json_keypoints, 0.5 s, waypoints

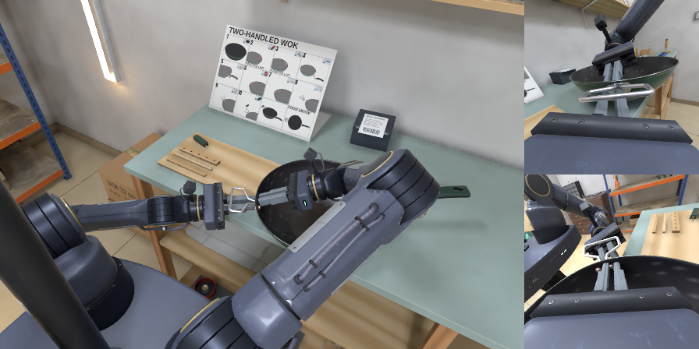R 458 -30 82, -44 82 -36, 90 40 -18, 8. L 443 -3 68, 59 -81 3, -78 -58 -25, 11. Base. Camera -96 -351 746, 64 38 -67, 51 -86 0
{"right": {"points": [511.5, -128.4, 124.9, 445.9, -35.2, 84.7, 471.0, -23.9, 79.7]}, "left": {"points": [372.3, 93.6, 64.6, 431.0, -12.2, 64.2, 455.3, 5.9, 71.9]}, "base": [0.0, 0.0, 0.000]}

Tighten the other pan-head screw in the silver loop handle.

{"right": {"points": [509.7, -125.1, 124.0, 444.6, -31.7, 83.9, 468.1, -21.1, 79.1]}, "left": {"points": [384.7, 99.1, 66.7, 430.1, -13.0, 70.2, 456.7, 1.9, 67.5]}, "base": [0.0, 0.2, 0.000]}
